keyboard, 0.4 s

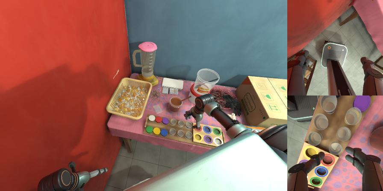R 313 777 388, -1 100 0, -30 0 95, 52, tips 0 -35 145, 12 34 146, -12 34 146. L -249 733 63, 15 98 12, 83 -19 52, 126, tips 0 75 145, 12 -74 147, -12 -74 147. Base. Camera 863, 0 79 62, 100 0 0

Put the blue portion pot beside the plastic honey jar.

R> a1 f11 x1
